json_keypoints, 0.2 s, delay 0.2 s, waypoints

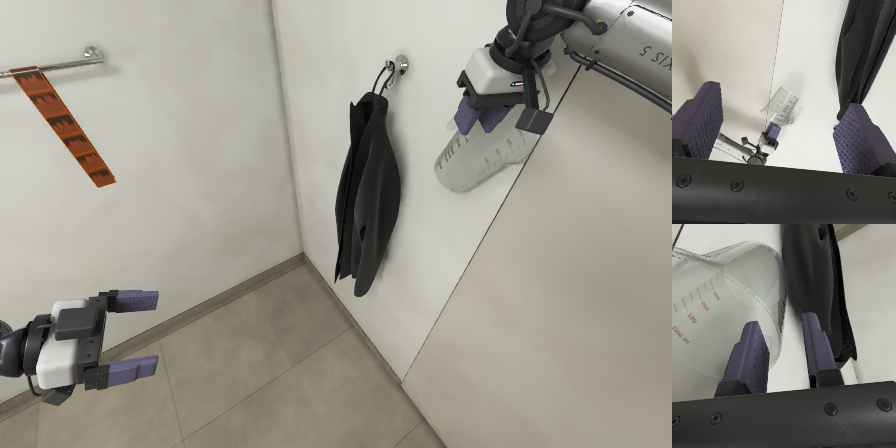R 648 -272 683, 32 3 -95, -8 100 0, 30. L 442 246 488, 26 -84 -47, 95 30 0, 94. Base. Head -6 46. Camera 240 -8 892, 69 -7 -72, -10 -99 0
{"right": {"points": [610.0, -275.4, 796.9, 650.1, -297.5, 683.1, 646.0, -247.2, 683.1]}, "left": {"points": [409.9, 347.2, 544.8, 495.9, 263.5, 488.0, 387.3, 229.4, 487.9]}, "base": [0.0, 0.0, 0.000], "head": [-0.101, 0.801]}

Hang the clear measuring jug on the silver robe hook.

{"right": {"points": [573.1, -226.0, 818.0, 613.8, -248.6, 704.6, 610.1, -198.3, 704.4]}, "left": {"points": [411.1, 347.5, 544.4, 496.6, 263.1, 487.8, 387.7, 229.8, 487.5]}, "head": [-0.099, 0.801]}
